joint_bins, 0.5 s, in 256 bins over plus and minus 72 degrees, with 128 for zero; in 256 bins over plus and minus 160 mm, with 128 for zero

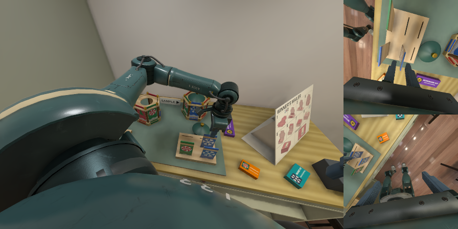R joints 120 41 -88 119 -60 97 -99, 330 -126 398, 0 0 -100, 0 -100 0, 110. L joints 86 45 -95 107 -95 83 10, 437 174 171, 0 0 -100, 80 60 0, 25. Torso joints 480. Base. Head 48 44. Camera 85 61 592, 48 54 -69, 74 -67 0

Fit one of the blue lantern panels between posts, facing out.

128 128 128 128 128 128 128 255 128 128 128 128 128 128 128 57 128 128 128 128 128 128
